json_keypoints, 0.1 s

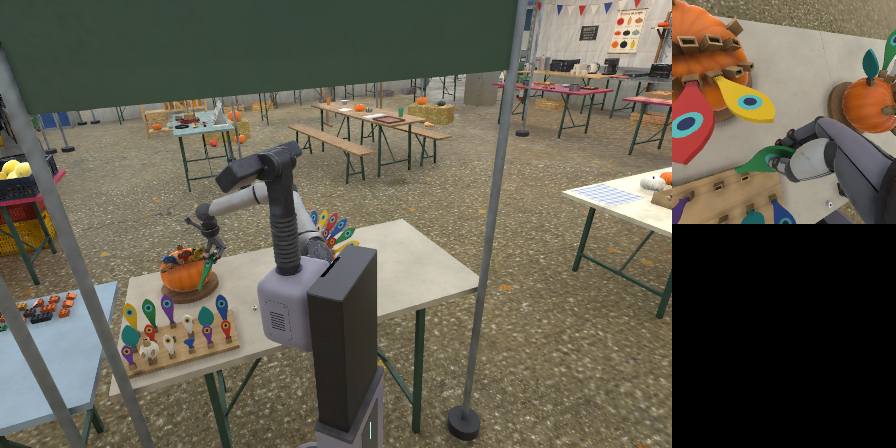R 542 -214 207, 16 52 -84, -18 -82 -54, 0, tips 13 32 104, 20 43 105, 6 44 105, -8 36 47. Base. Camera -431 710 936, 39 -81 -43, -91 -41 -5
{"arm": {"points": [522.7, -276.2, 307.9, 543.8, -205.7, 212.5, 540.2, -222.1, 201.7], "thumb": [12.5, 32.1, 104.0], "index": [19.9, 43.5, 105.1], "middle": [5.6, 43.5, 105.1], "ring": [-8.3, 35.8, 47.2]}, "base": [0.0, 0.0, 0.000]}

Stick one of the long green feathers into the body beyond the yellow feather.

{"arm": {"points": [502.5, -322.1, 301.9, 540.2, -244.6, 217.8, 532.1, -257.4, 204.8], "thumb": [17.5, 63.8, 85.8], "index": [15.4, 27.3, 96.5], "middle": [3.5, 28.3, 95.6], "ring": [-8.3, 35.4, 47.1]}, "base": [0.0, 0.2, 0.000]}
